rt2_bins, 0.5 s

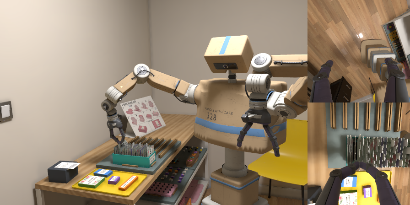R 352 -535 152, -22 -2 -98, -45 89 8, 0, tips 0 -4 145, 0 7 146. L 287 291 295, 0 0 -100, 0 -100 0, 126, tips 0 75 146, 0 -74 147. Base. Camera 1202 824 659, -63 -76 -18, -77 64 -5

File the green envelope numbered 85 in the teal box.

0 128 128 116 129 126 128 255 128 128 128 128 128 128 128 128 128 128 128 128 0 128 128 128 128 128 128 128 128 128
